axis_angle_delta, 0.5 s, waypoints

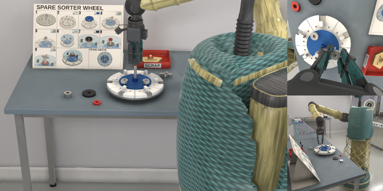R 775 -190 131, -1 -1 -100, 63 -78 0, 27. Base. Camera -723 932 958, 69 -54 -47, -61 -79 2

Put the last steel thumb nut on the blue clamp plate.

position: 0.0 0.0 -4.4; rotation: 0.36 -0.93 -0.10 0.1; gripper: 0.0
base: 0.0 0.0 0.0
